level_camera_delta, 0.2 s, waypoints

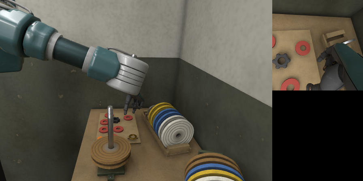R -17 434 818, -23 95 -21, 55 31 78, 39, tips 15 10 124, 15 83 125, 6 44 74, -10 40 66, -21 39 60. Base. Camera 527, 1 36 93, 100 -4 0

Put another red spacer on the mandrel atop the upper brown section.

R494517556522471487499t500500500i500499500m500500500r500500500l501500500 B500500500
